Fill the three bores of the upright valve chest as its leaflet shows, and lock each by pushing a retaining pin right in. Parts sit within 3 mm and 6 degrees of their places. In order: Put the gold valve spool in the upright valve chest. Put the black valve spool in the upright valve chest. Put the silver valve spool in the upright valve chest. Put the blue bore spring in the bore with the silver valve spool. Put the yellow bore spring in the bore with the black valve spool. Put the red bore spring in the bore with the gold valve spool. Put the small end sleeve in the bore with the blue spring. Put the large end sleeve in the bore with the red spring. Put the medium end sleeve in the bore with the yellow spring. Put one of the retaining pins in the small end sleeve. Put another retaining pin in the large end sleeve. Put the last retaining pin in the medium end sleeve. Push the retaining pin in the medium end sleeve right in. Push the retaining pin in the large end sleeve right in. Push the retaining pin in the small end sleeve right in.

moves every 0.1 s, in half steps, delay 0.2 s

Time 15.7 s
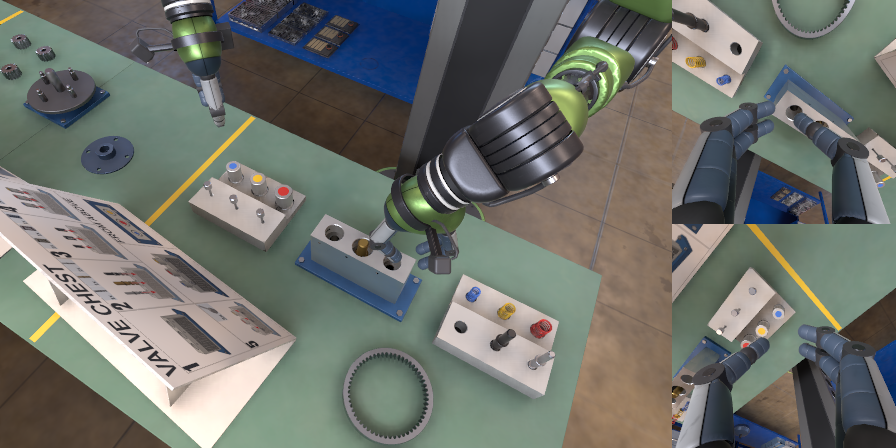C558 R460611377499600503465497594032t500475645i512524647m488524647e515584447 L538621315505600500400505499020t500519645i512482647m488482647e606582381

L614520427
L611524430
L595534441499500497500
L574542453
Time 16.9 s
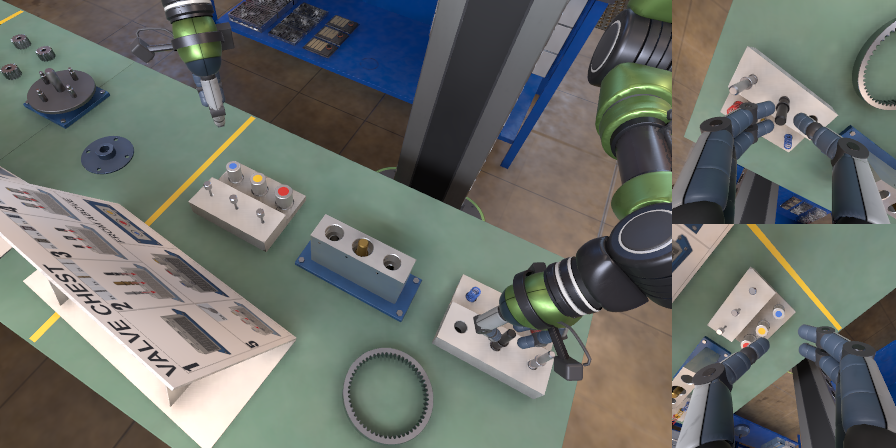C558 R460611377499600503465497594032t500475645i512524647m488524647e515584447 L568634295507600500400507499020t500519645i512482647m488482647e612581376

L500498504501502498500
Lt500495500m500506500
Lt500495500i500506499m500506499
Lt500496500i500506500m500506500
Lt500495500m500505500
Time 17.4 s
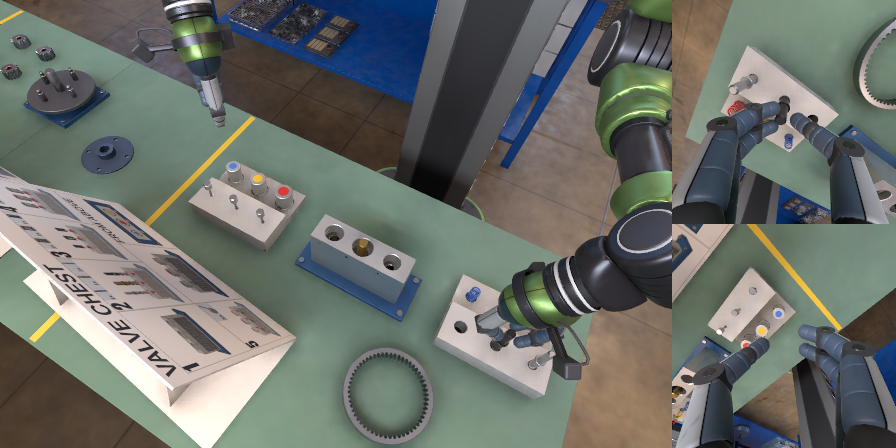C558 R460611377499600503465497594032t500475645i512524647m488524647e515584447 L568634295508600500400508500010t500515645i512487647m488488647e611581376

Lt500500501i500505500m500505500
L502494501t500498499i500501499m500502499
L502476501
L499450502
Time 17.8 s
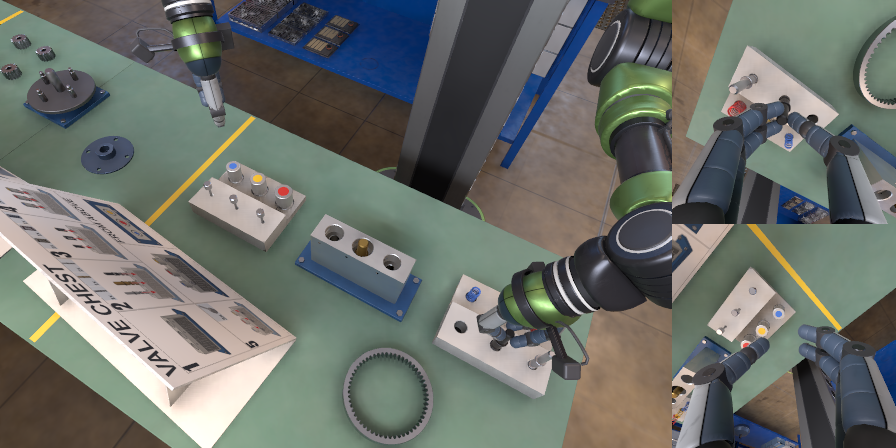C558 R460611377499600503465497594032t500475645i512524647m488524647e515584447 L568634295508600500400508500004t500513646i512492647m488492647e611581376

L497418503
L490394509
L468388523
L441394542
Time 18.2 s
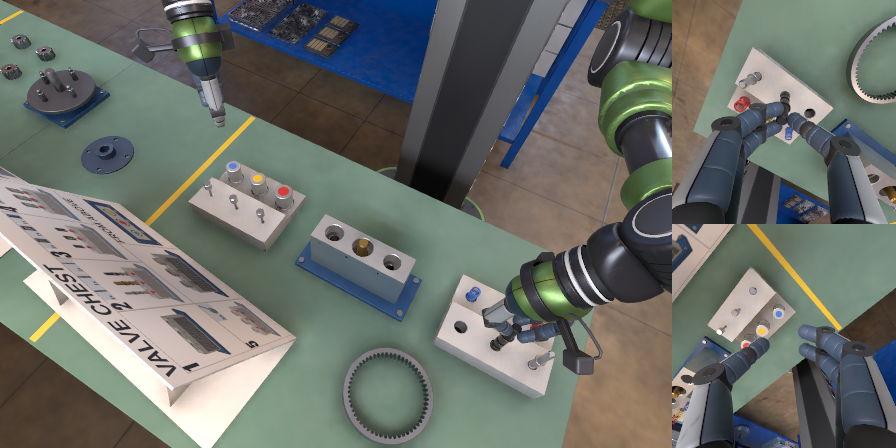C558 R460611377499600503465496594032t500475645i512524647m488524647e515584447 L568626295508600500400508500004t500512645i512491647m488491647e611581375

L411418560
L393442572
L382460578
L378468581
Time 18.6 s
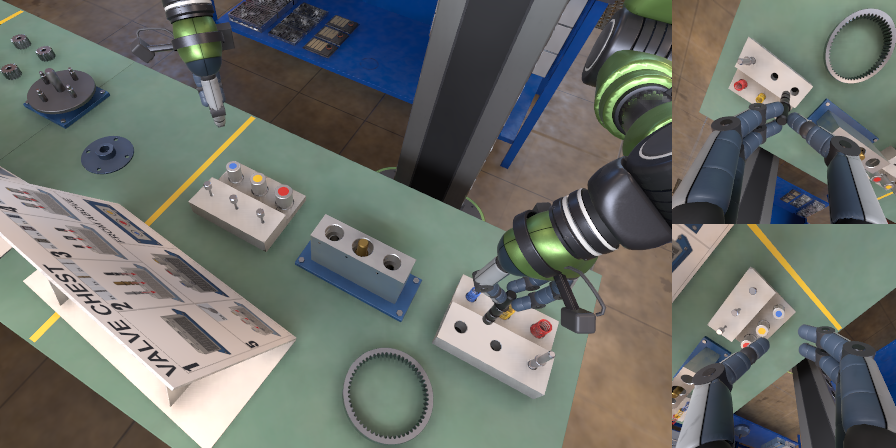C558 R460611377499600503465496594032t500475645i512524647m488524647e515584447 L556609302508600500400508500004t500512645i512491647m488491647e607580375

L376472582
L378472583
L378472583
L378474583
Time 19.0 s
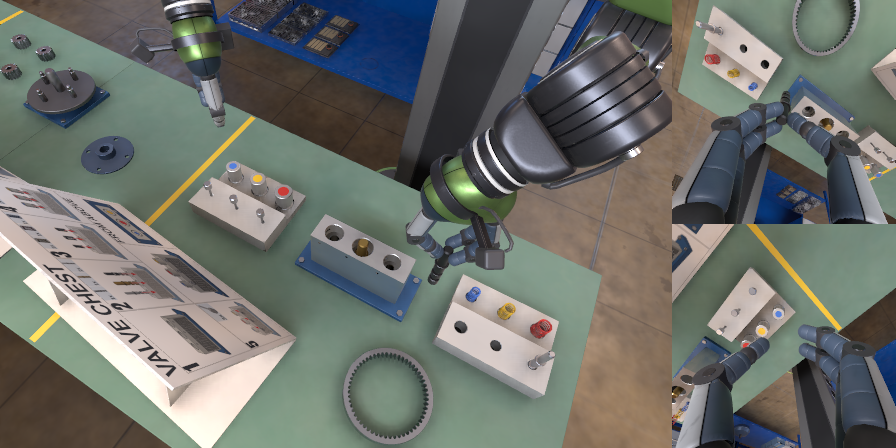C558 R460612377499600503465496594032t500475645i512524647m488524647e515584447 L539605313509600500400509500004t500512645i512491647m488491647e602580376

L378480583500500504500
L381490580
L403512565
L429536550
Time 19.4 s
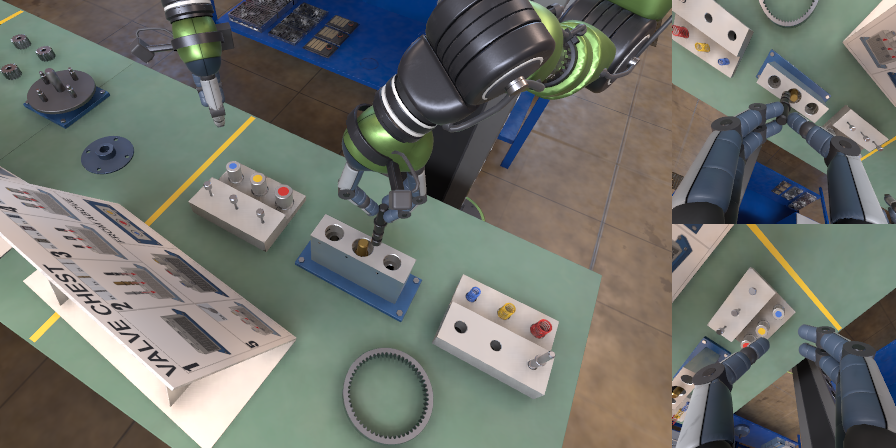C558 R460612377499600503465496594032t500475645i512524647m488524647e515584447 L517601327508600500400508500004t500512645i512491647m488491647e592577378

L459550530
L482550516
L495534507
L501518503
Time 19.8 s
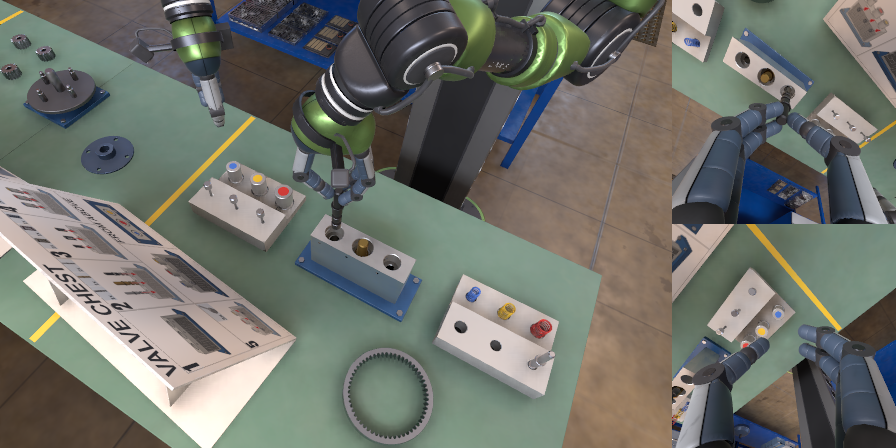C558 R459612377499600503465497594032t500475645i512524647m488524647e515584447 L507607334508600500400508500004t500512645i512491647m488491647e589577379

hold
hold
hold
hold
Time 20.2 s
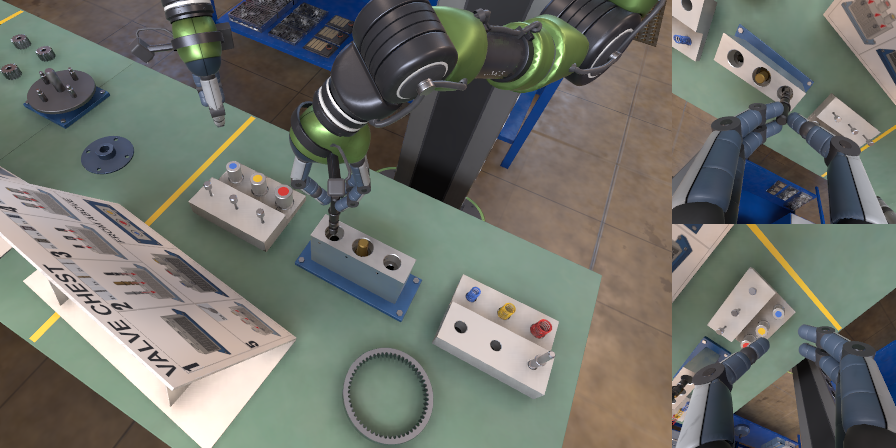C558 R460612377499600503465497594032t500475645i512524647m488524647e515584447 L507610334507600500400507500004t500512645i512491647m488491647e590577380

L506516501502500501500
L508532501503500503500
L508542501
L506538501
L504528500
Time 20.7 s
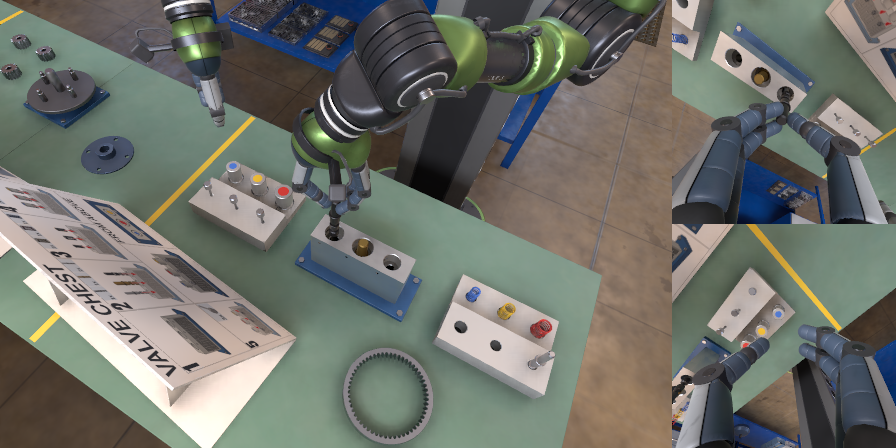C558 R460612377499600503465497594032t500475645i512524647m488524647e515584447 L507614334506600502400506500004t500512645i512491647m488491647e591578380

L503522499
L502512501
L502506501
hold
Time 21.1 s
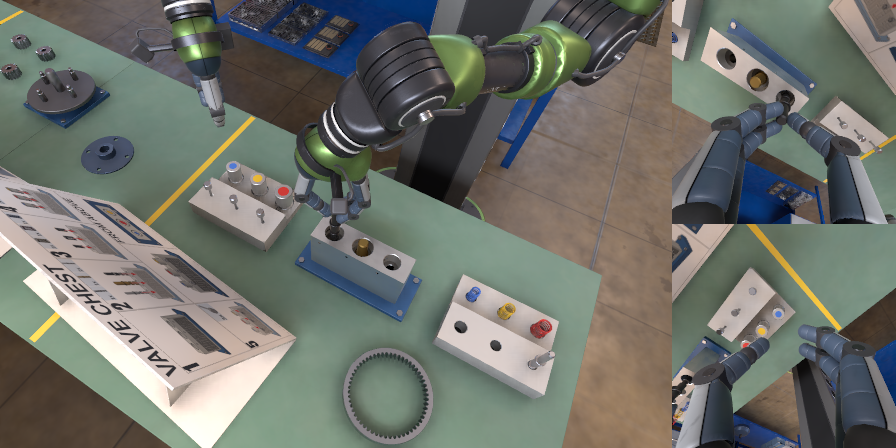C558 R460612377499600503465497594032t500475645i512524647m488524647e515584447 L507618334506600502400506500004t500512645i512491647m488491647e592578381

hold
hold
L502516501
L502534501
L504550502
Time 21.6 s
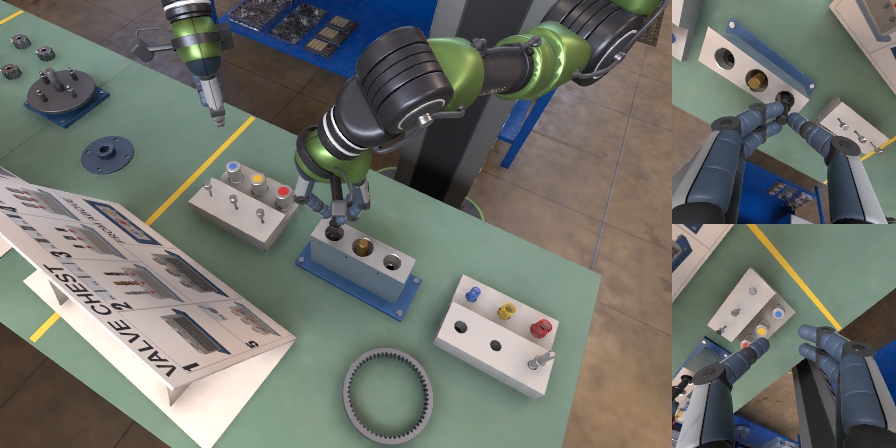C558 R460612377499600503465497594032t500475645i512524647m488524647e515584447 L507619334505600502400505500004t500512645i512491647m488491647e592578381

L502554501
L504546502
L502534501
L502520501
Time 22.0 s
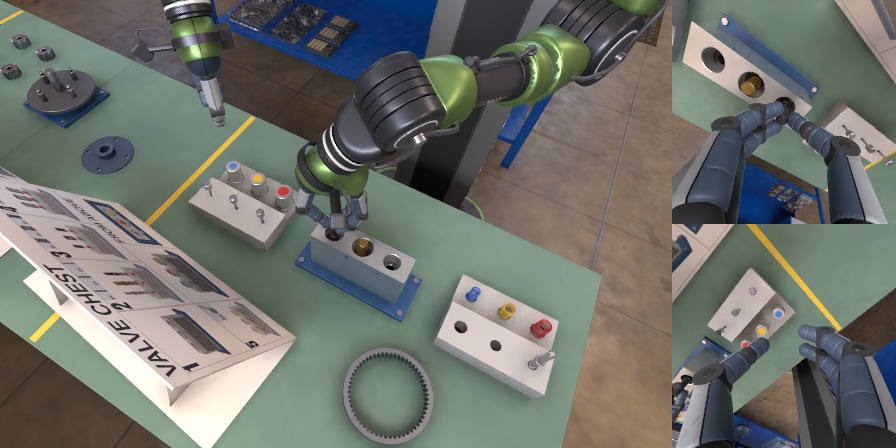C558 R460612377499600503465497594032t500475645i512524647m488524647e515584447 L507626334506600502400506500004t500512645i512491647m488491647e593579382

hold
hold
hold
hold
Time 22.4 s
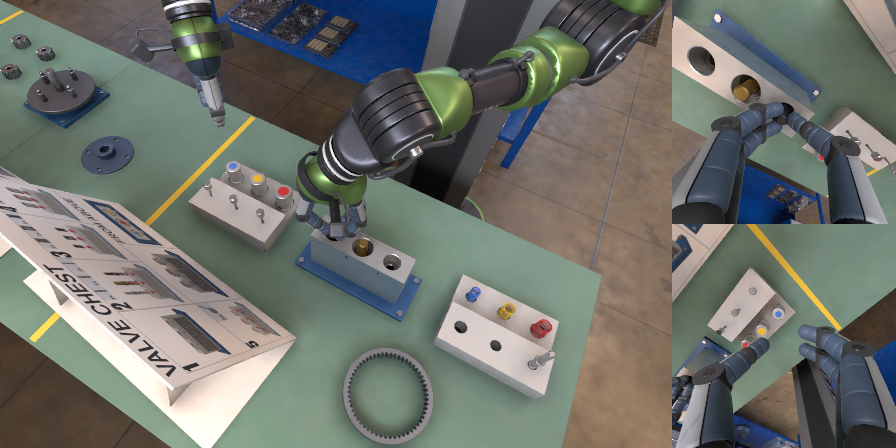C558 R460612377499600503465497594032t500475645i512524647m488524647e515584447 L507630334506600502400506500004t500512645i512491647m488491647e593579382

Lt500499499m500500499
L504500502t500502500i500497500m500497500
Lt500505500i500494500m500493500
Lt500505500i500493500m500493500
hold
L502494501
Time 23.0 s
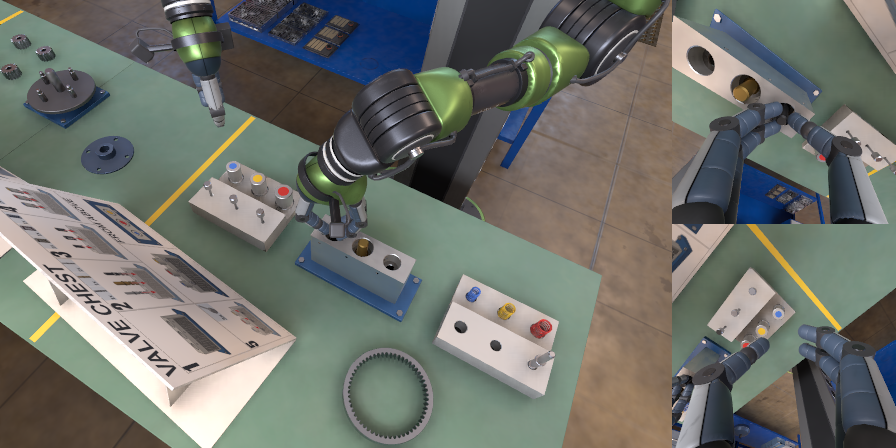C558 R460612377499600503465497594032t500475645i512524647m488524647e515584447 L507630334506600502400506500010t500515645i512487646m488487647e593579382

L508472497
L519448491
L547442472
L579450453
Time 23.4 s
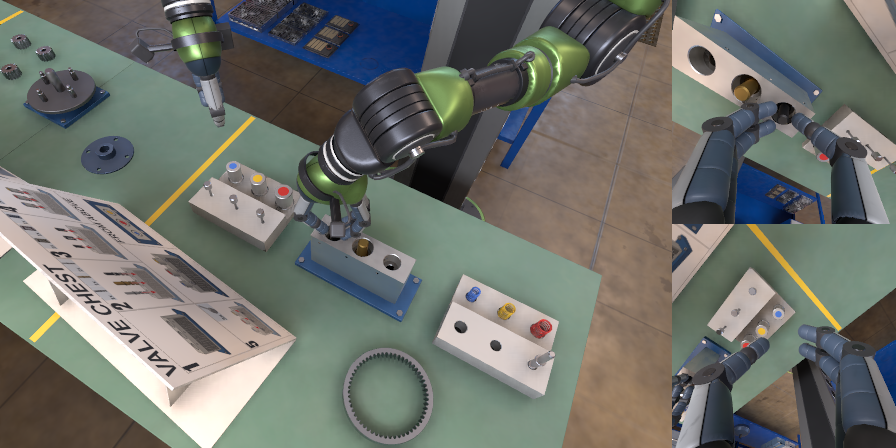C558 R460612377499600503465497594032t500475645i512524647m488524647e515584447 L508628333505600502400505500016t500517645i512484647m488484647e593579382

L603472437501500498500
L618490428
L621502426499500497500
L624508425
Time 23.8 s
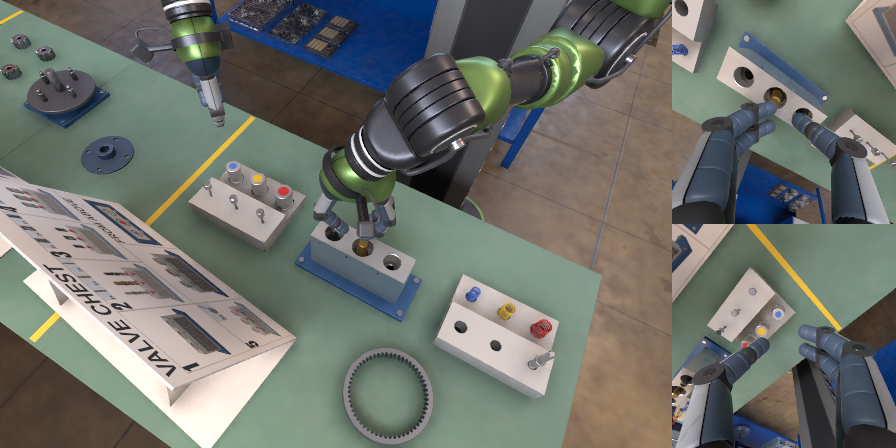C558 R460612377499600503465497594032t500475645i512524647m488524647e515584447 L519621326505600502400505500017t500517645i512484647m488484647e599580381

L622508424
L624510425499500497500
L622510424
L623510426
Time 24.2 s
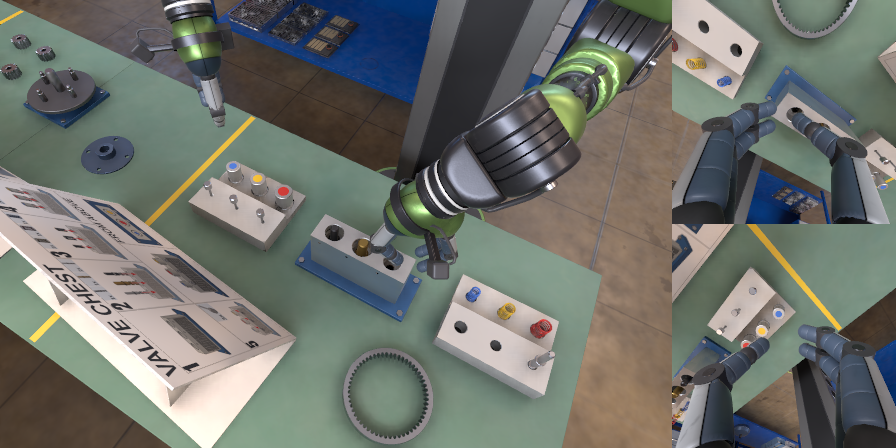C558 R460612377499600503465497594032t500475645i512524647m488524647e515584447 L538622314506600501400506500017t500517645i512484647m488484647e606581380

L623510426499500497500
L623510426
L621512426
L616516428499500497500
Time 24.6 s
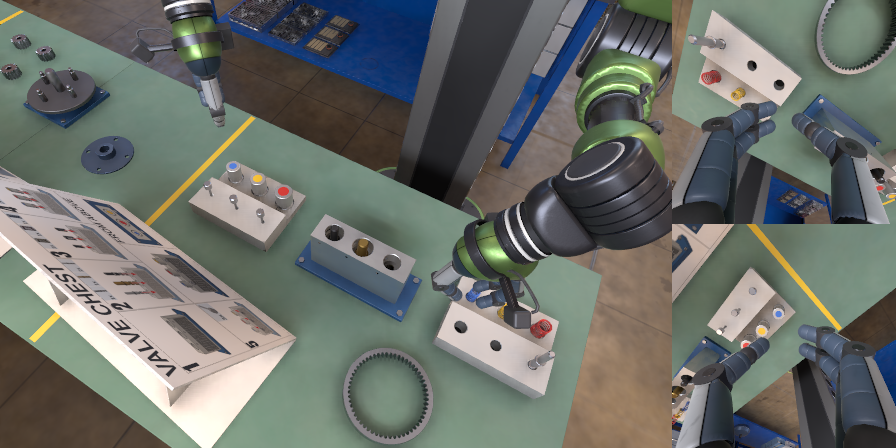C558 R460612377499600503465497594032t500475645i512524647m488524647e515584447 L555624304506600501400506500017t500517645i512484647m488484647e609582378

L600526438
L579538453
L552542470
L529540484498500499500
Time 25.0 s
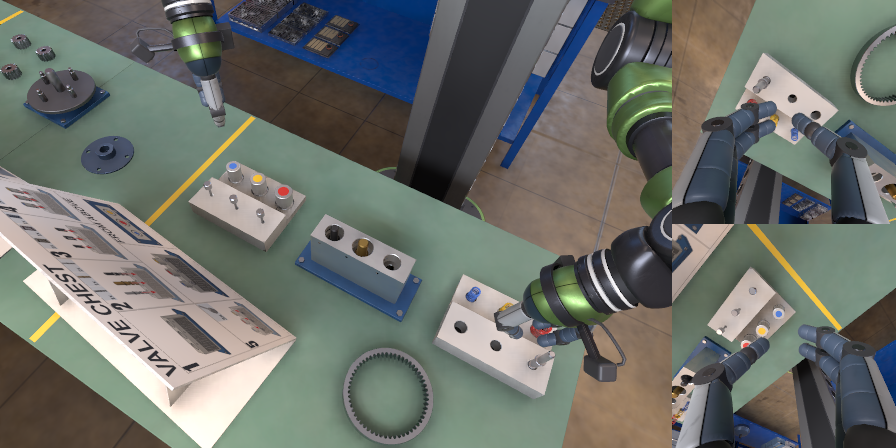C558 R460611377499600503465497594032t500475645i512524647m488524647e515584447 L573627292507600501400507500017t500517645i512484647m488484647e612581374

L513528495
hold
hold
hold
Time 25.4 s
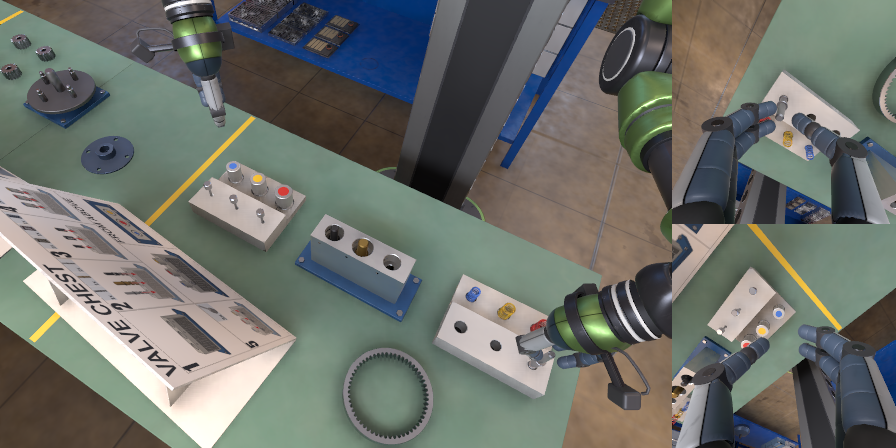C558 R460611377499600503465496594032t500475645i512524647m488524647e515584447 L580633288508600501400508500017t500517645i512484647m488484647e614580372

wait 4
L499498502
hold
hold
Lt500496500i500505500m500505500
hold
Li500505500m500505500
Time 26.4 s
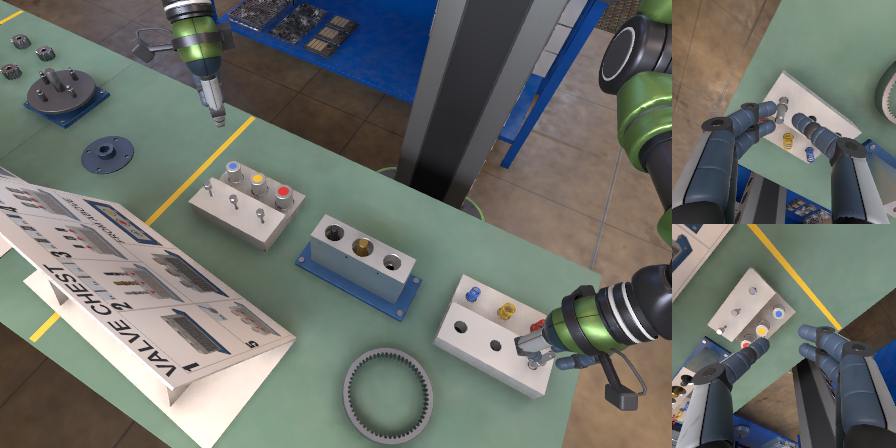C558 R460611377499600503465496594032t500475645i512524647m488524647e515584447 L580634288508600500400508500016t500517645i512484647m488484647e614580372

Lt500496501i500505500m500505500
Lt500496501i500505500m500505500
Lt500496500i500505500m500505500
Lt500494500i500505500m500505500
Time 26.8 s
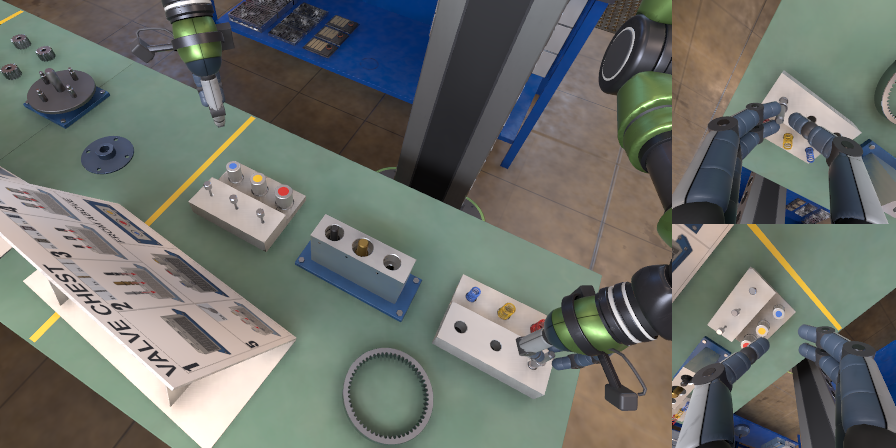C558 R460611377499600503465496594032t500475645i512524647m488524647e515584447 L580634288508600500400508500007t500513645i512489647m488489647e614580372

Lt500497499i500502499m500501499
L501488503
L501466503i500500499m500500499
L499436502
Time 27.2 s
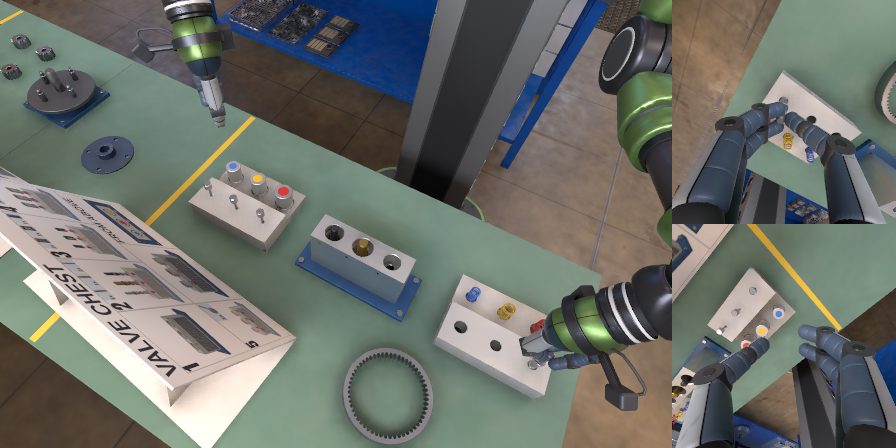C558 R460611377499600503465496594032t500475645i512524647m488524647e515584447 L580634288508600500400508500000t500509646i512493647m488493647e614580372

L497406501i500501500m500502500
L485390511
L463388526
L435404544
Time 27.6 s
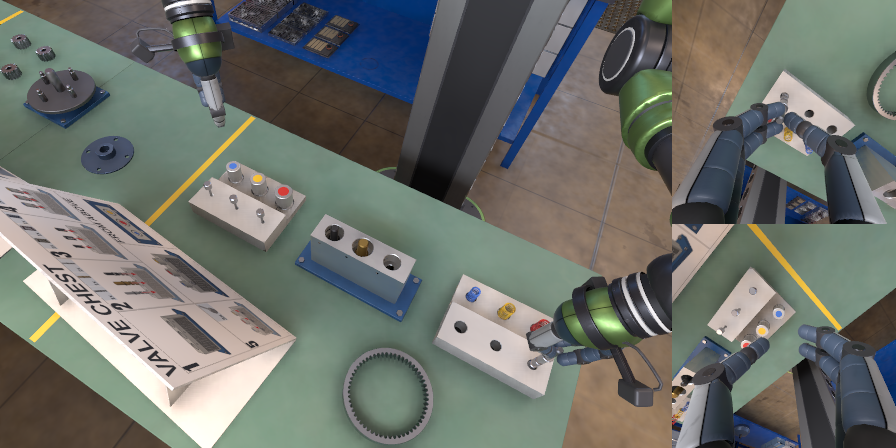C558 R460611377499600503465496594032t500475645i512524647m488524647e515584447 L580624288508600500400508500000t500509645i512492647m488492647e613580371

L411432562
L392458574
L383476580
L380482582
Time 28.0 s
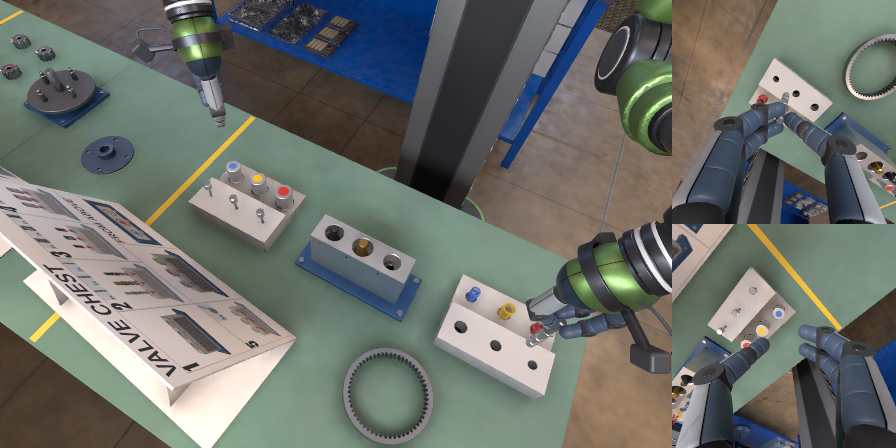C558 R460611377499600503465496594032t500475645i512524647m488524647e515584447 L569610294508600500400508500000t500509645i512493647m488493647e610580372

L380484583
L380486582
L380488582
L390492575499498502500
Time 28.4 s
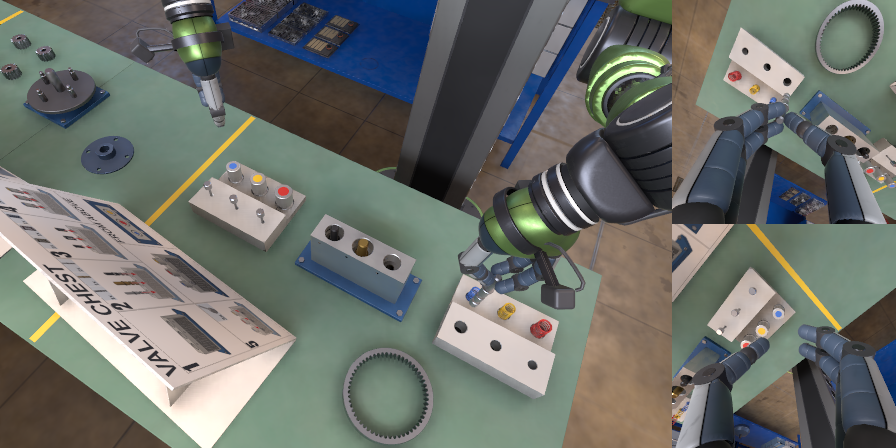C558 R460611377499600503465496594032t500475645i512524647m488524647e515584447 L550607307508600500400508500000t500509645i512493647m488493647e605580376

L404502566
L429512550
L453524534
L474526519
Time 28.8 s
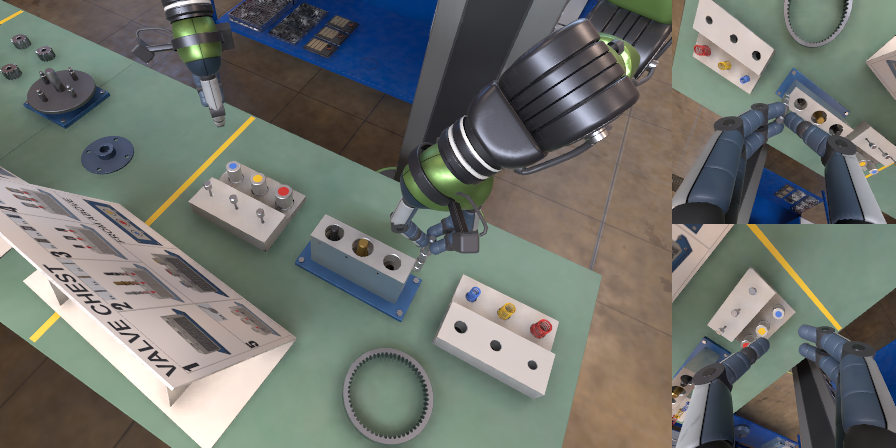C558 R460612377499600503465496594032t500475645i512524647m488524647e515584447 L533606318508600500400508499000t500509645i512493647m488493647e600580378

L489520511
hold
hold
hold
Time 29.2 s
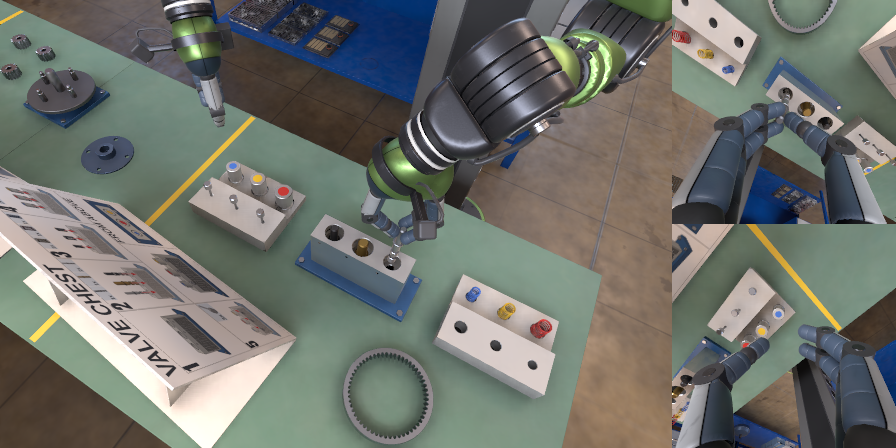C558 R460612377499600503465497594032t500475645i512524647m488524647e515584447 L528610321508600500400508499000t500509645i512493647m488493647e599580380

hold
hold
hold
L504498502
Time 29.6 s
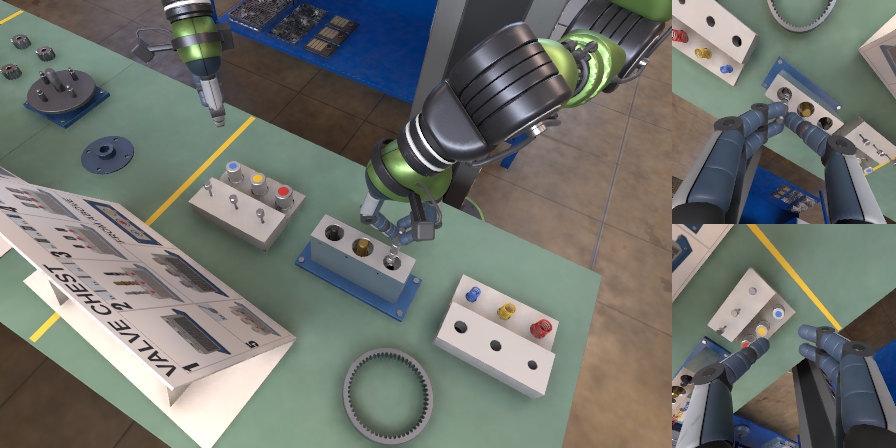C558 R460612377499600503465497594032t500475645i512524647m488524647e515584447 L528610321508600500400508499000t500509645i512493647m488493647e600580380

hold
hold
L504516502499500497500
L504532502500500496500
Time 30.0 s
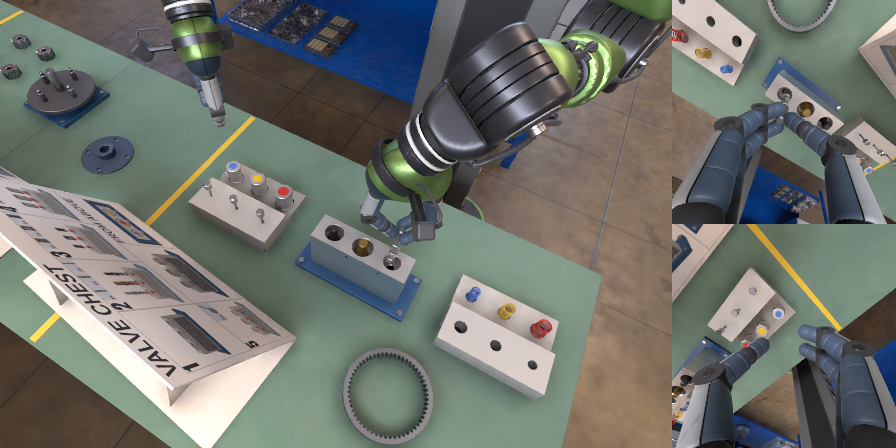C558 R460612377499600503465497594032t500475645i512524647m488524647e515584447 L528610321508600500400508499000t500509645i512493647m488493647e600580380

L506540502
L504536502
L504528502
L502522501
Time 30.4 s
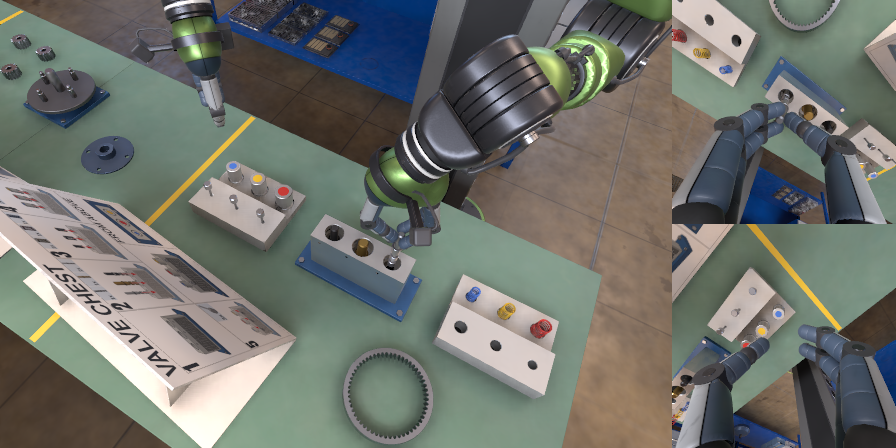C558 R460612377499600503465497594032t500475645i512524647m488524647e515584447 L528614321510600500400510499000t500509645i512493647m488493647e600580380

hold
hold
hold
hold
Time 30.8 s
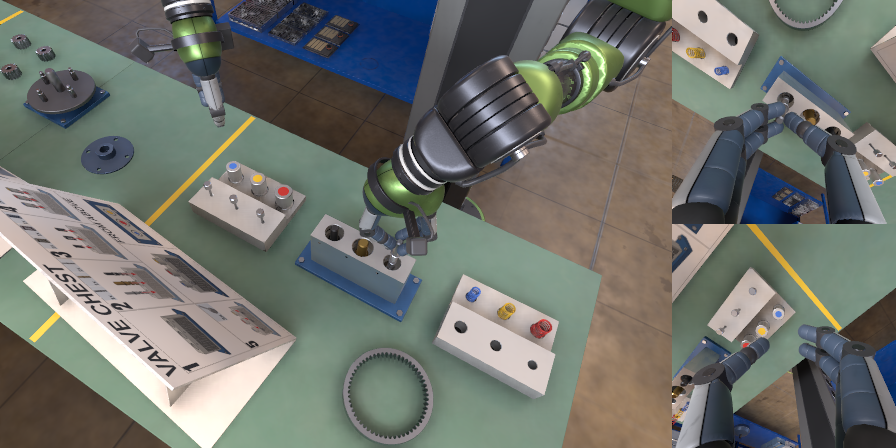C558 R460612377499600503465497594032t500475645i512524647m488524647e515584447 L529618321510600500400510499000t500509645i512493647m488493647e601581381

L501516503
L501534503
L503550503
L502554501
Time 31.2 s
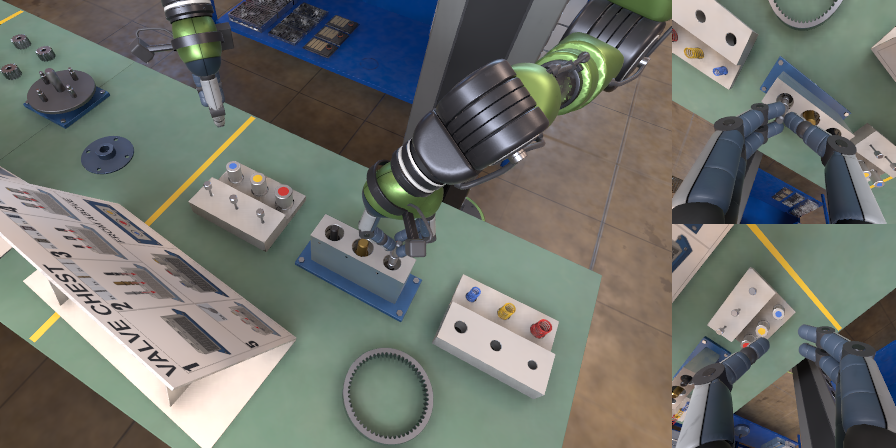C558 R460612377499600503465497594032t500475645i512524647m488524647e515584447 L528620321510600500400510499000t500509645i512493647m488493647e601581381

L504546502
L502536501
hold
hold
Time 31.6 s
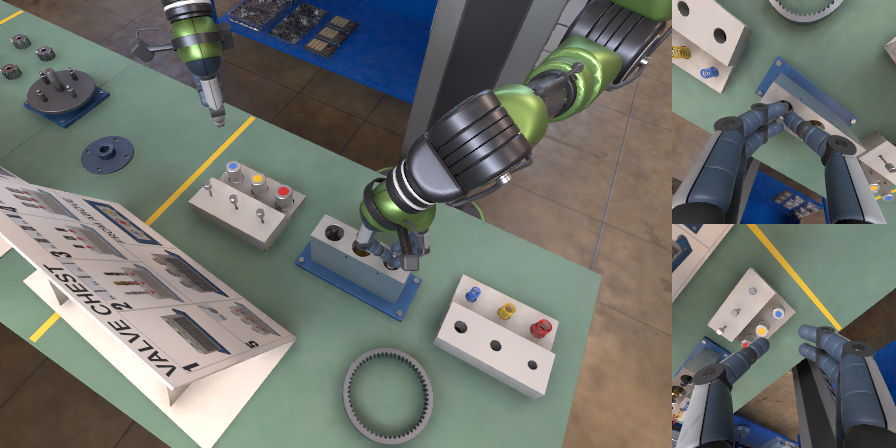C558 R460612377499600503465497594032t500475645i512524647m488524647e515584447 L529628321510600500401510499000t500509645i512493647m488493647e602581382

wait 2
L502500501
Lt500502500i500498500m500498500
L502502501t500507500i500492500m500492500
Lt500511500i500489500m500488500
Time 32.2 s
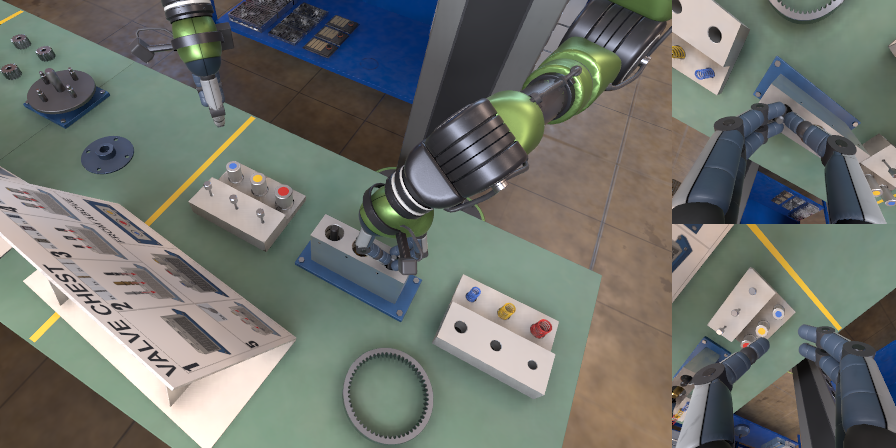C558 R460612377499600503465497594032t500475645i512524647m488524647e515584447 L528630321510600500400510499000t500509645i512492647m488493647e602581382

Lt500510500i500490500
L504494502t500509500
L506470501t500507501
L517444501
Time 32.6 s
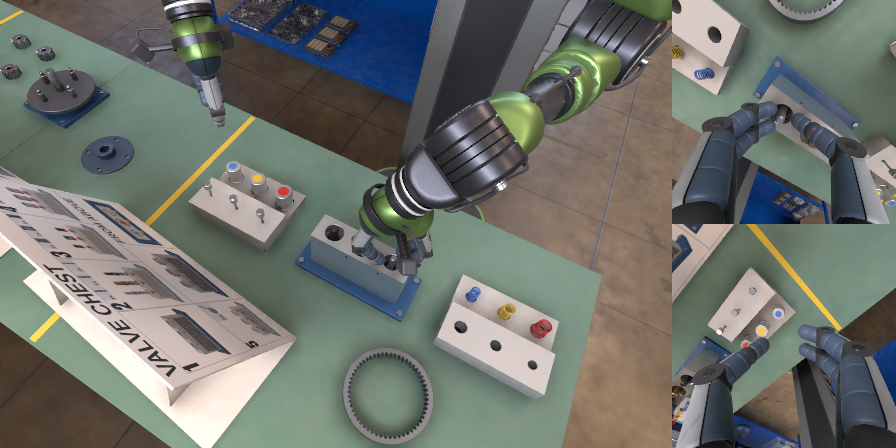C558 R460611377499600503465497594032t500475645i512524647m488524647e515584447 L529630321510600500400510499020t500519645i512482647m488482647e602581382

L549448493t500500501
L587474489t500498500
L616516484
L629548483499502502500
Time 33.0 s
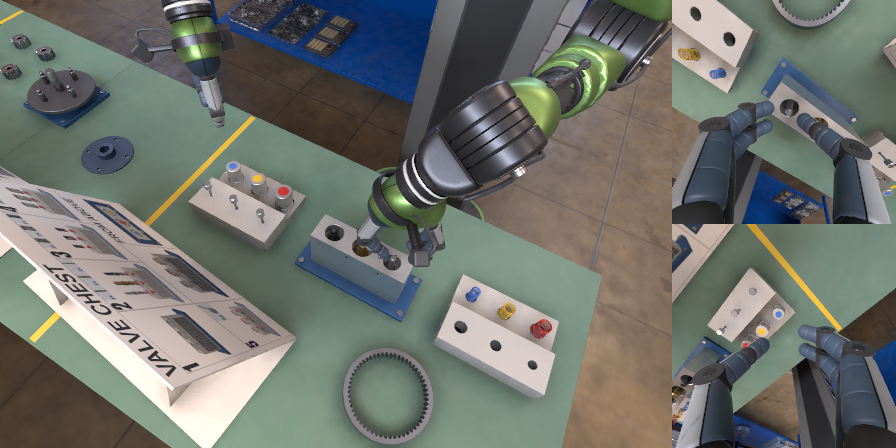C558 R459612377499600503465497594032t500475645i512524647m488524647e515584447 L534623320509600500400509499024t500522646i512481647m488481647e604582383

L630572482
L623584483
L602588485499500502500
L576586491
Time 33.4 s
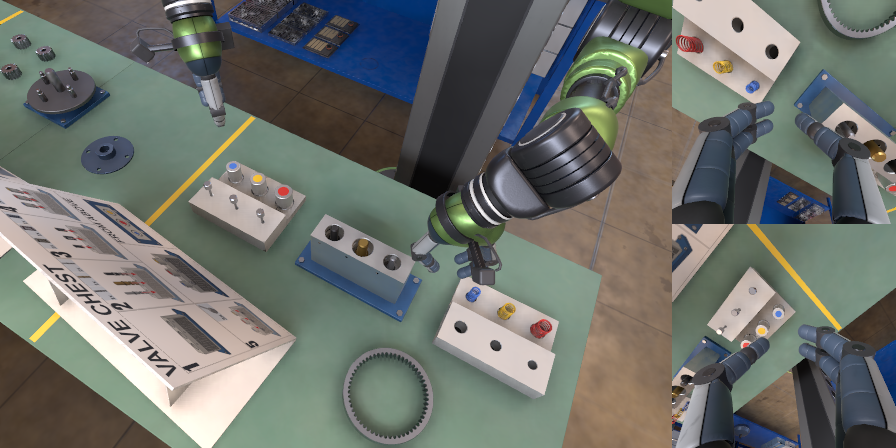C558 R460611377499600503465497594032t500475645i512524647m488524647e515584447 L554632317508600500400508500023t500521646i512481647m488481647e614584390

L548574494500500500500
L527558498
L513536501
hold
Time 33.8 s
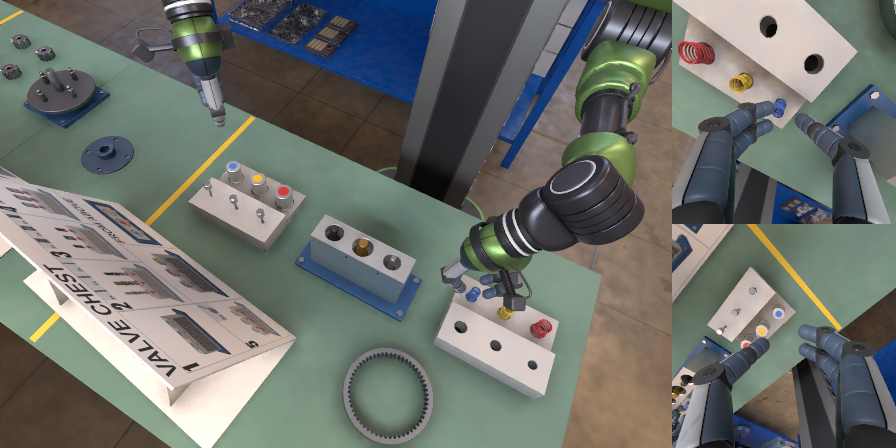C558 R460611377499600503465497594032t500475645i512524647m488524647e515584447 L564645316508600500400508500023t500521646i512481647m488481647e617584393

hold
hold
hold
Lt500495500i500504500m500505500
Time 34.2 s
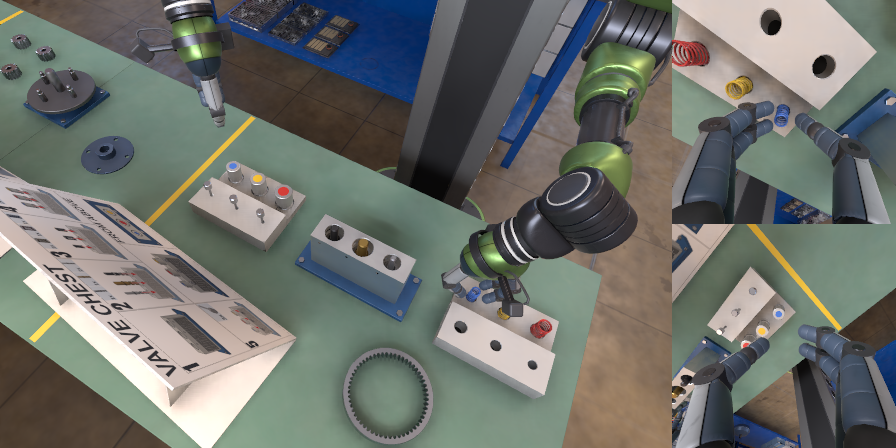C558 R460611377499600503465497594032t500475645i512524647m488524647e515584447 L564647316508600500400508500023t500521646i512481647m488481647e617585393

Li500505500
Lt500495500i500505500m500506500
Lt500495500i500505500m500506500
Lt500495500i500505500m500506500
Lt500495500i500505500m500506500
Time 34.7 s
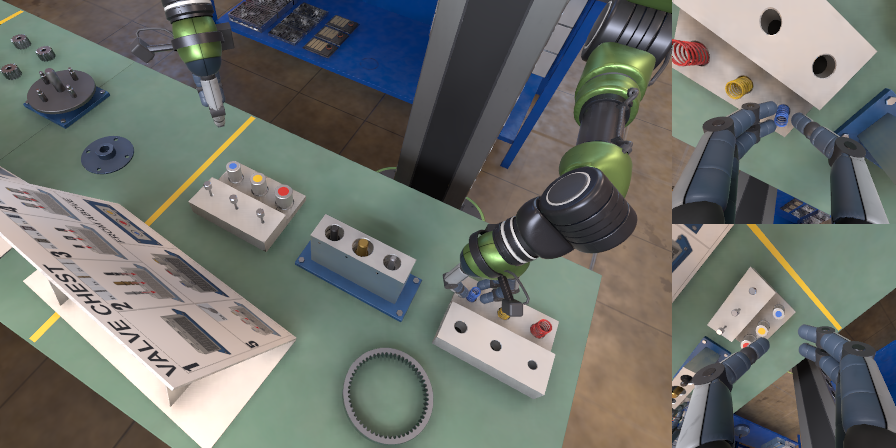C558 R460612377499600503465497594032t500475645i512524647m488524647e515584447 L564647316508600500400508500014t500516646i512485647m488485647e617585393

Lt500499500i500506500m500506500
Lt500497499i500502499m500503499
L500496500m500502498
L497480501
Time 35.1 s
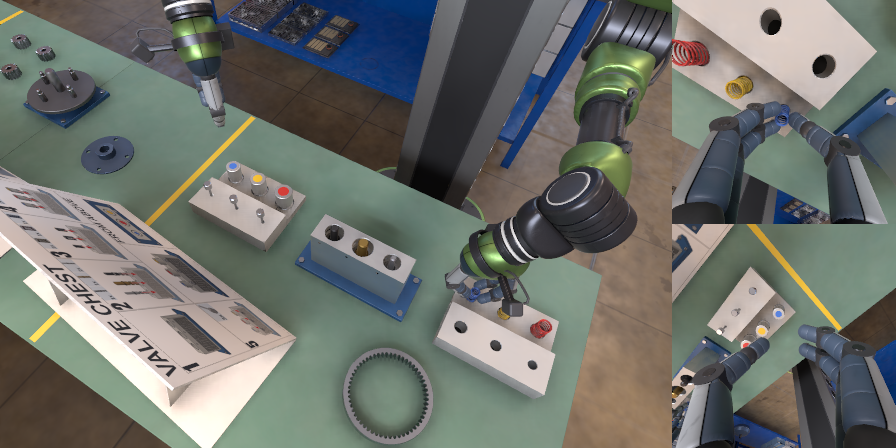C558 R460611377499600503465497594032t500475645i512524647m488524647e515584447 L564647316508600500400508500007t500514646i512489648m488490648e617585393

L493456501m500501499
L476432505
L457418508
L429414513
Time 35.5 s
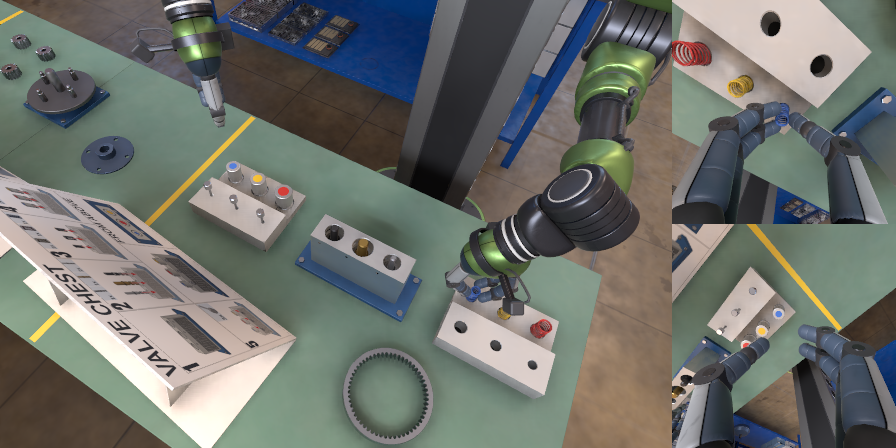C558 R460612377499600503465496594032t500475645i512524647m488524647e515584447 L564645316508600500400508500007t500513646i512488647m488490647e617585393

L409416515
L394420518
L387426519
L387432519
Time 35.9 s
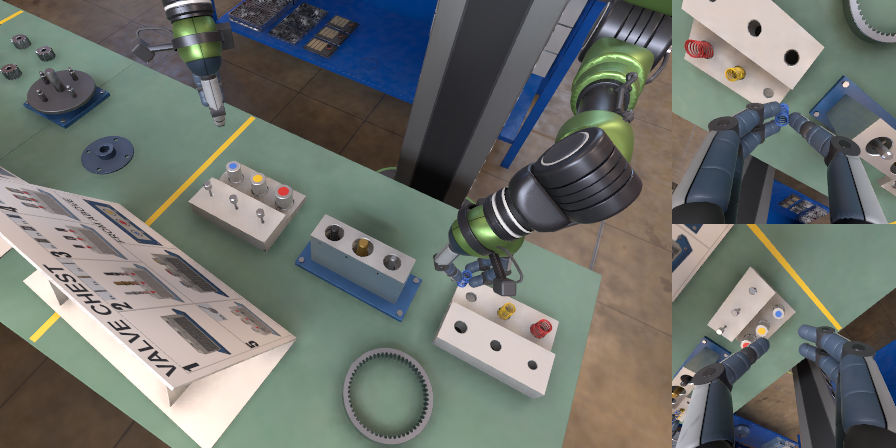C558 R460611377499600503465496594032t500475645i512524647m488524647e515584447 L553631317508600499400508500007t500513646i512488647m488490647e612584389

L394442520
L415466516
L438490513
L464504508
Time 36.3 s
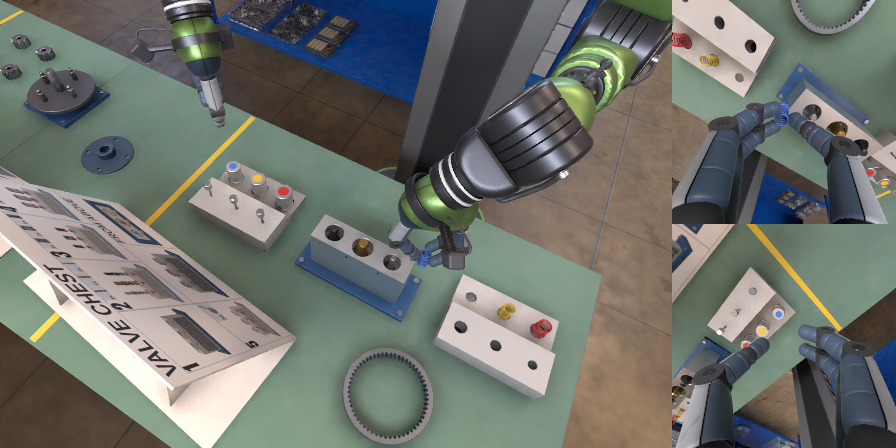C558 R460612377499600503465496594032t500475645i512524647m488524647e515584447 L535620320509600500400509500007t500513646i512488647m488490647e604582383

hold
hold
hold
hold
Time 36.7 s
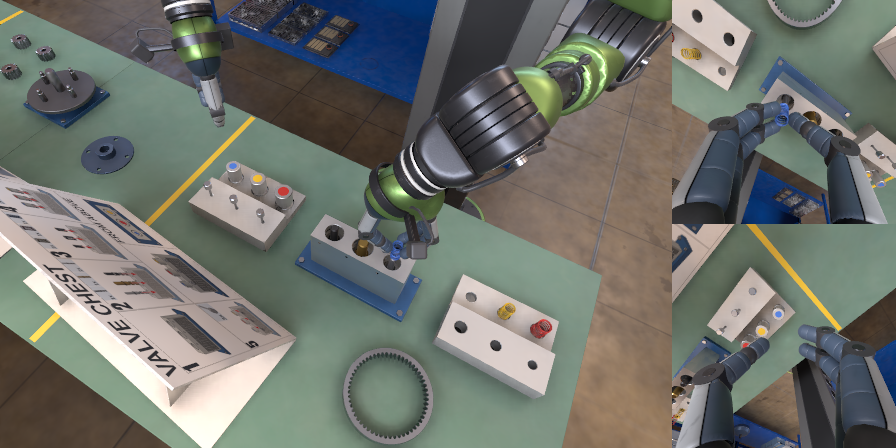C558 R460612377499600503465497594032t500475645i512524647m488524647e515584447 L529620321509600500400509500007t500513646i512488647m488490647e601581381

L504512502501500503500
L506526501500500504500
L506538501
L506542502
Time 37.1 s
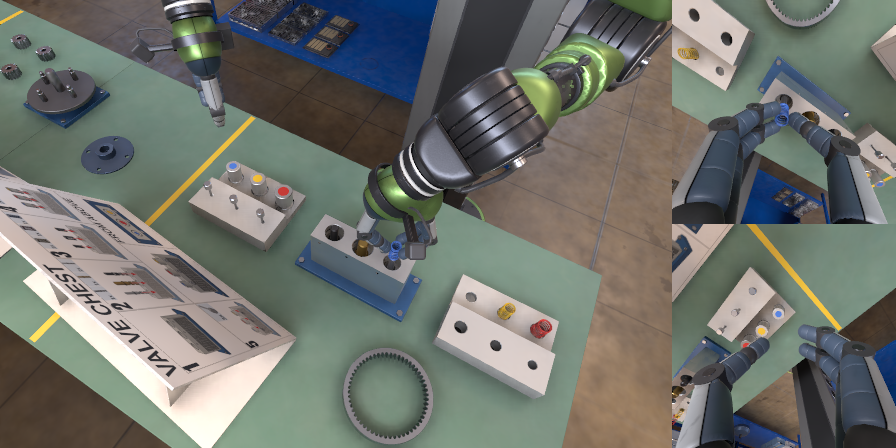C558 R460612377499600503465497594032t500475645i512524647m488524647e515584447 L528621321508600500400508500007t500513646i512488647m488490647e601581381

L504538502
L502532501
L502522501
hold
